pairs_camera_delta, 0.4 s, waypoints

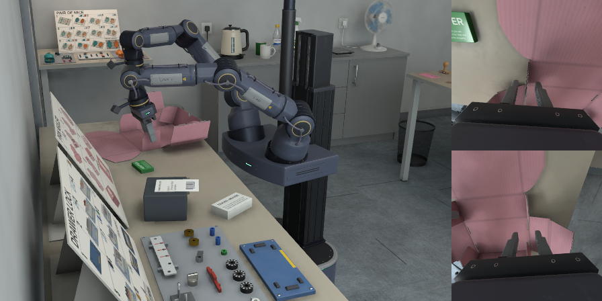R -334 -196 2008, 4 92 38, -50 -31 81, 35. L -262 -49 1834, 22 86 47, -50 -32 81, 35. Base. Camera 659, 1 -93 -35

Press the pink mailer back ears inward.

R: position x=+0 y=+0 z=+0 | L: position x=+0 y=+0 z=+0 grip=-35 | base forward=+0 left=+0 turn_left=+0.0
